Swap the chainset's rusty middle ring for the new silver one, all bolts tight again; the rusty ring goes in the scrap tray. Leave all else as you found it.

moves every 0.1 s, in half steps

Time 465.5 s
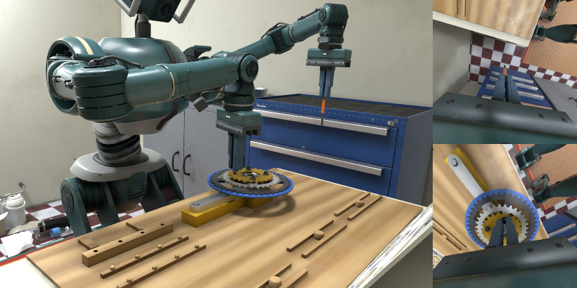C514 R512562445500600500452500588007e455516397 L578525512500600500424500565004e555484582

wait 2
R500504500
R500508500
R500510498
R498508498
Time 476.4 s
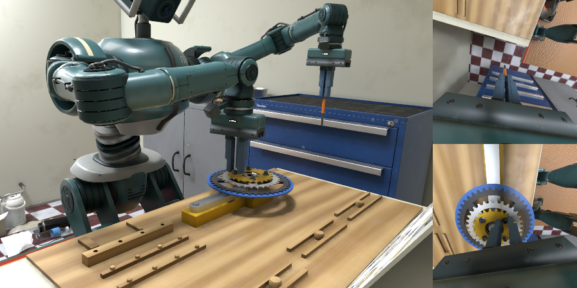C514 R512563445500600500408500540015e455518397 L578525512500600500424500565004e555485582

R500498500500382500500
R500498500500378500500
R500500500500378500500
R500500500500378500500
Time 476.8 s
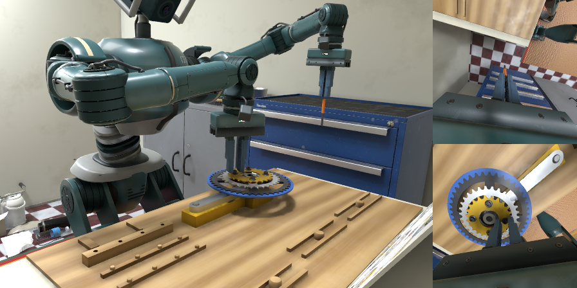C514 R512563445500600500410500456015e455518397 L578525512500600500424500565004e555485582

R500500500500378500500
R500500500500376500500
R500500500500376500500
R500500500500376500500
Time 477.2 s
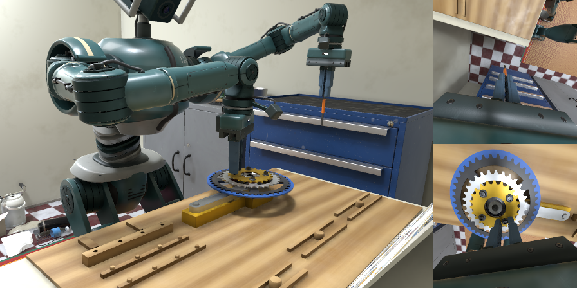C514 R512563445500600500478500403015e455518397 L578525512500600500424500565004e555485582

R500500500500378500500
R500500500500378500500
R500500500500378500500
R500500500500378500500
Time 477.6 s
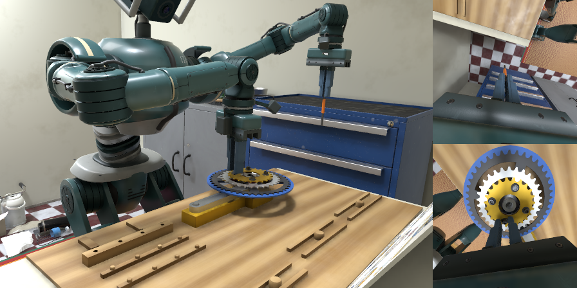C514 R512563445500600500561500421015e455518397 L578525512500600500424500565004e555485582

R500500500500378500500
R500500500500378500500
R500500500500376500500
R500500500500376500500
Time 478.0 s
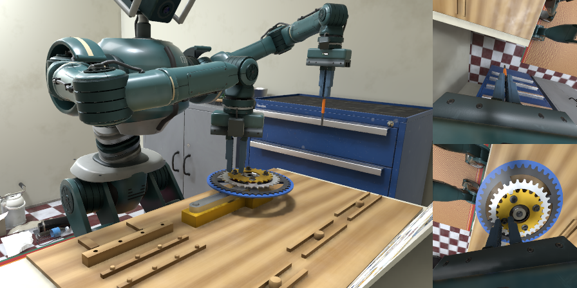C514 R512563445500600500600500497015e455518397 L578525512500600500424500565004e555485582

R500500500500378500500
R500500500500378500500
R500502500500378500500e500492500
R500502500500378500500
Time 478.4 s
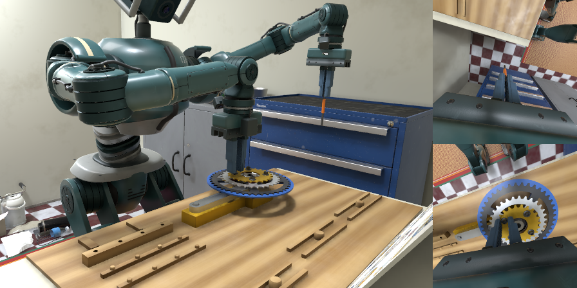C514 R512563445500600500566500575015e455518397 L578525512500600500424500565004e555484582

R500500500500376500500
R500500500500376500500
R500500500498378500500
R500500498498386500500
